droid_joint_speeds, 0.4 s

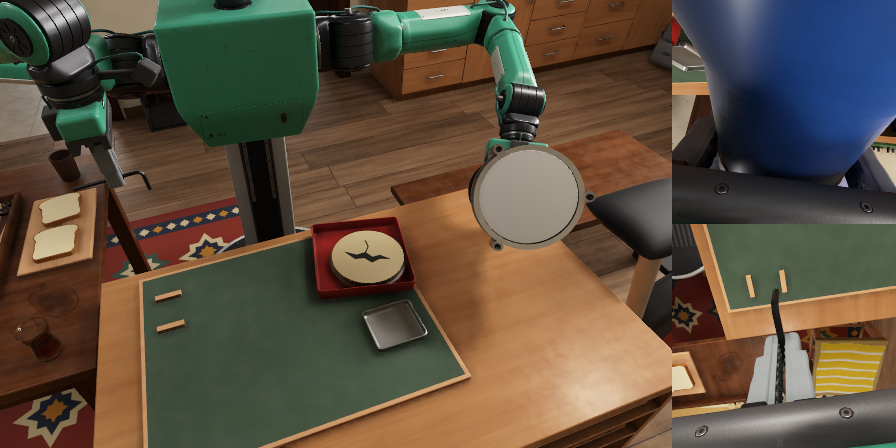R joints 126 44 -101 102 -61 98 -39, 532 -192 377, -1 1 -100, 99 12 0, 4. L joints 101 102 -107 122 -87 36 -10, 506 480 155, 69 -35 -63, 44 90 -2, 82. Torso joints 564. Base. Camera 1113 7 753, -72 14 -68, 23 97 -4

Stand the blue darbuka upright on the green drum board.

[-0.06, 0.04, 0.09, -0.11, -0.06, 0.11, -0.61, 1.00, 0.19, 0.01, -0.21, -0.13, 1.12, -0.08, -1.28, 0.34, 0.000, 0.000, 0.000, 0.000]
